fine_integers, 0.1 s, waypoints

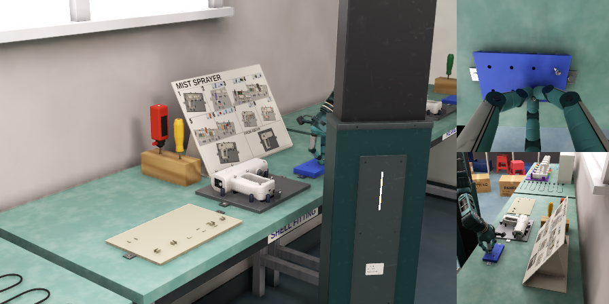R 325 16 36, 0 0 -100, 31 -95 0, 0, tips 0 -7 152, 7 4 151, -7 4 151. Base. Camera -1553 505 674, 95 -9 -30, -10 -100 0
32482,1611,3589,31036,4860,50,0,0,-734,15152,739,427,15138,-703,406,15134,0,0,0

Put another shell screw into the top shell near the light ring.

32446,1611,5494,30962,5030,29,0,0,-416,14953,306,144,14867,-267,122,14861,12,-1,1
